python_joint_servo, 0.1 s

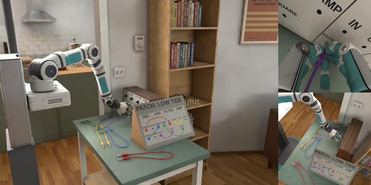R joints -28 73 89 37 -40 95, 720 239 71, 82 -1 -58, -18 -95 -25, 17, tips 0 -16 147, 15 -5 146, 10 13 147, -10 15 147, -17 -7 147. Torso joints 795. Base. Camera -113 -1311 735, 48 83 -27, 86 -50 -1
arm.servo_j([-0.485, 1.271, 1.552, 0.653, -0.691, 1.651])
arm.gripper.move(0.017)
arm.move_thumb(0.000, -0.016, 0.147)
arm.move_index(0.015, -0.005, 0.146)
arm.move_middle(0.010, 0.013, 0.147)
arm.move_ring(-0.010, 0.015, 0.147)
arm.move_little(-0.017, -0.007, 0.147)
torso.move(0.795)
base.move(0.000, 0.000, 0.000)

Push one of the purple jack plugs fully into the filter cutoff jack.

arm.servo_j([-0.485, 1.278, 1.547, 0.645, -0.708, 1.658])
arm.gripper.move(0.016)
arm.move_middle(0.010, 0.013, 0.146)
arm.move_ring(-0.013, -0.009, 0.136)
arm.move_little(-0.003, 0.015, 0.134)
